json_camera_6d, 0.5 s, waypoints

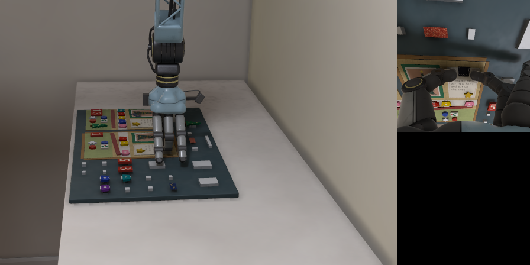R -89 39 1830, -3 95 31, 14 31 -94, 27, tips 0 -26 158, 30 125 157, 0 24 160, -30 122 159. Camera 1542, 3 -94 -34
{"arm": {"position": [-0.089, 0.039, 1.830], "rotation": [0.990, -0.018, 0.140, 0.139, 0.314, -0.939], "gripper": 0.027, "thumb": [0.000, -0.026, 0.158], "index": [0.030, 0.125, 0.157], "middle": [0.000, 0.024, 0.160], "ring": [-0.030, 0.122, 0.159]}}

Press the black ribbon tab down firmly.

{"arm": {"position": [-0.088, 0.033, 1.827], "rotation": [0.990, -0.018, 0.140, 0.139, 0.279, -0.950], "gripper": 0.014, "thumb": [0.000, -0.020, 0.158], "index": [0.030, 0.125, 0.157], "middle": [0.000, 0.016, 0.160], "ring": [-0.030, 0.124, 0.157]}}
